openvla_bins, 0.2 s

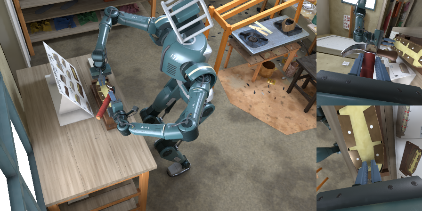R -326 -131 1862, -5 63 77, -91 28 -29, 10. L -237 -46 1615, -39 -73 57, -8 64 76, 30. Base. Camera 1476, 7 -64 -77

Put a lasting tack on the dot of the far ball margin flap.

129 121 121 128 128 128 37 128 128 128 128 128 128 0 128 128 128
